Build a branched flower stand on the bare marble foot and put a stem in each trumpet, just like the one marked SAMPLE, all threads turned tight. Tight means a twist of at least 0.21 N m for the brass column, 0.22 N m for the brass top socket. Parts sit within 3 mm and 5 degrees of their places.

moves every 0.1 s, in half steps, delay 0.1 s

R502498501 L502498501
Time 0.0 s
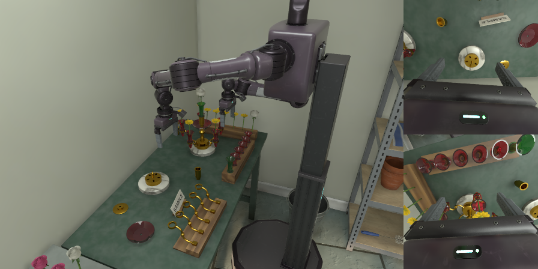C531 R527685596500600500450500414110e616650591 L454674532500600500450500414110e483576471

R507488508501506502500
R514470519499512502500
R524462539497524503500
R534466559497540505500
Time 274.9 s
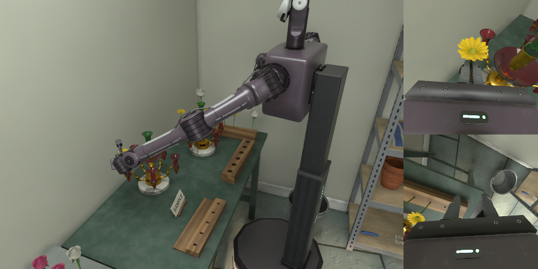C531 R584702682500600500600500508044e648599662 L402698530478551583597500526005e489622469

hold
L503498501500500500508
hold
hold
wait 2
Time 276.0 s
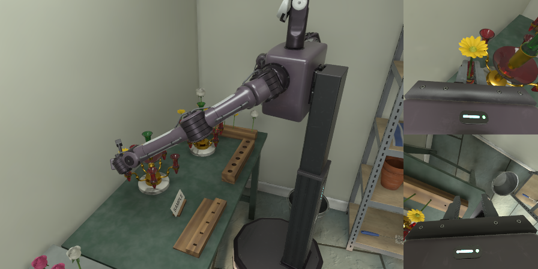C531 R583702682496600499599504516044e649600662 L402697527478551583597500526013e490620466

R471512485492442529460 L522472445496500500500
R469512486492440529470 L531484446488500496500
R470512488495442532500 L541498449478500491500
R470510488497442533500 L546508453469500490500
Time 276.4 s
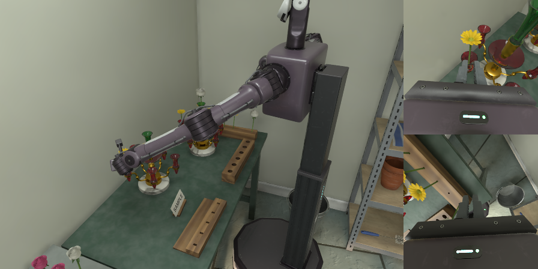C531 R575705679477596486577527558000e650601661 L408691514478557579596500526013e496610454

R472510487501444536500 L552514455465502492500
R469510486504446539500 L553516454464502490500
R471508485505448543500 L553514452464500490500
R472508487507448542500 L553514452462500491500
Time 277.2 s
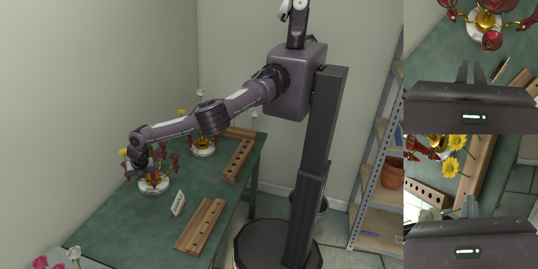C531 R562710673447576462493540591000e644603664 L429698494489590541597500525013e503602445

R472508487519460551500 L552512451464500490500
R472508487519462551500 L552512451464500490500
R471508485517466545500 L548510456467500491500
R470512481513474536500 L540506464471500492500
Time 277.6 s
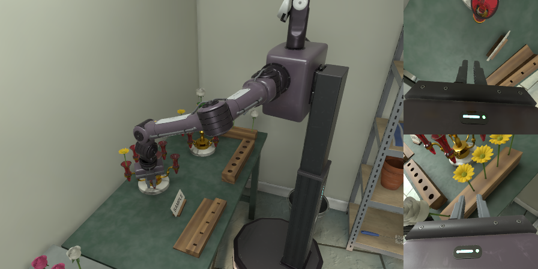C531 R555712671435559453453517587024e638608665 L440700484496599515597500526013e505601444

R471516479508484522500 L527504475479500495500
R475516479504494511500 L513502489490500497500
R481510484
hold
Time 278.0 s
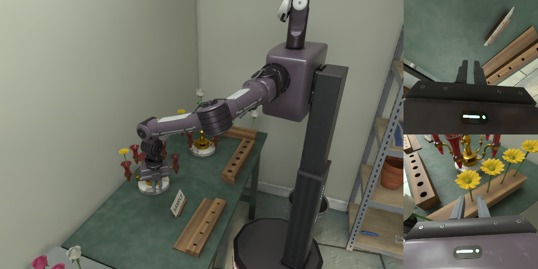C531 R549715667431550447439500579024e631615666 L446702478500600500597500525013e504601444

R501500497500500500500 L502498499
hold
hold
hold
hold
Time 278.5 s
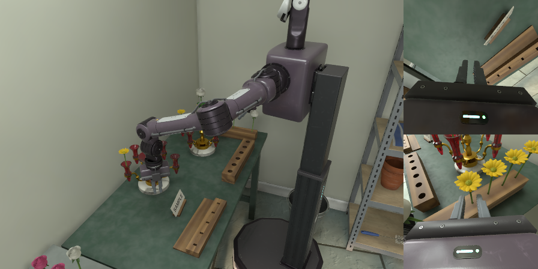C531 R547716665431550447439500579024e630616666 L446702478500600500597500526013e504601444

R503500501 L503500501
R503500503
L502500499
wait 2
R493504492
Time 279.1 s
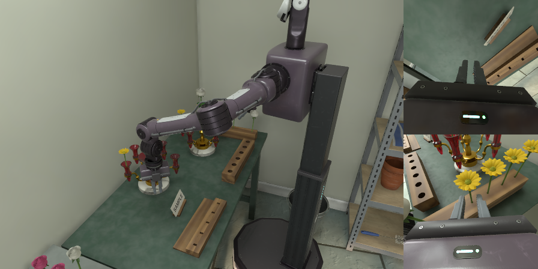C531 R548716666431550447439500579024e630616666 L446702478500600500597500526013e504601444

R484510485
R478512482
R481512484
R482512485
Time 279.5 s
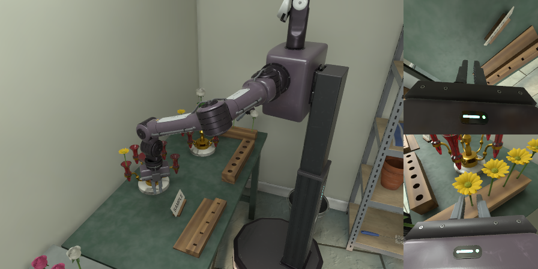C531 R544719663431550447439500579024e627618666 L446702478500600500597500526013e504601444

R486510486
R495506491
hold
hold
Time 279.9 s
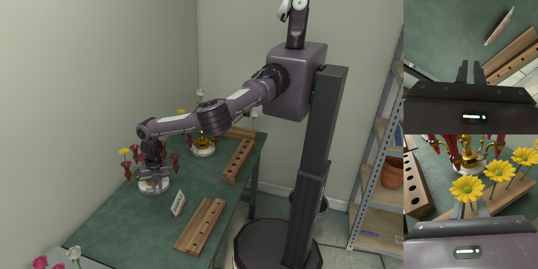C531 R541721661431550447439500579024e626620666 L446702478500600500597500526013e504601444

R500498500500500500483
hold
R502498499
hold
hold
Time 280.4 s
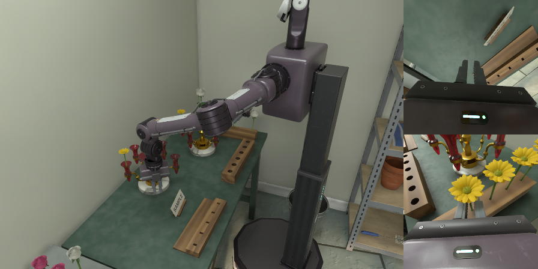C531 R541721661431550447439500579006e625620666 L446702478500600500597500526013e504601444

hold
R502496499
R502478499
R502458499
R503448501
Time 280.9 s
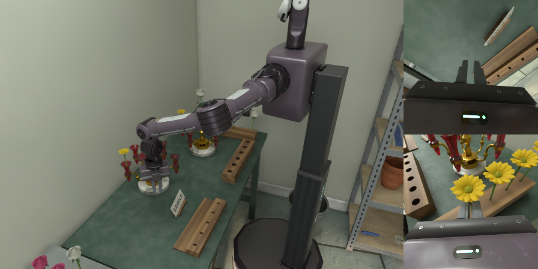C531 R541717661431550447439500580004e628616666 L446702478500600500597500526013e504601444

R504442499
R505442496
R510440492
R522432479
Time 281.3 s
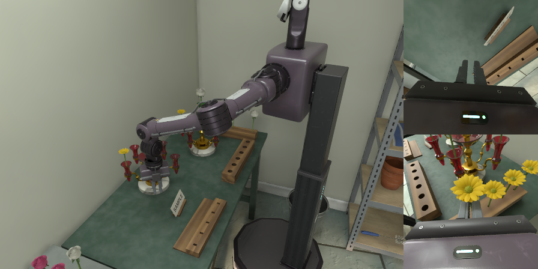C531 R541705660431550448439500580004e636608666 L446702478500600500597500526013e504601444

R537426463
R548426452
R555428447
R555434447
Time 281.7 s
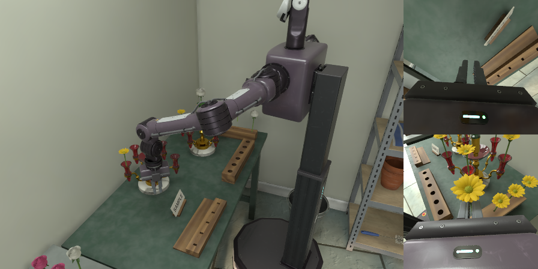C531 R550689652431550448440500580004e655602658 L446702478500600500597500526013e504601444

R549442449
R538454460
R525470476e528490472
R513486489e509492490
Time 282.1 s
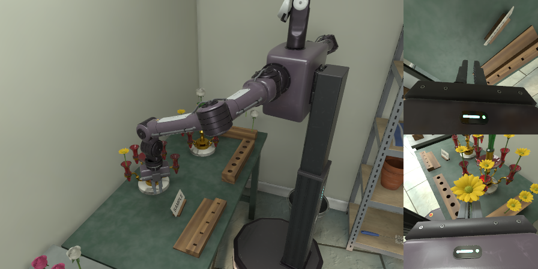C531 R559678643431550448440500580004e667601650 L446702478500600500597500526013e504601444

R507496495e499494498
Re500498504
hold
B500501501
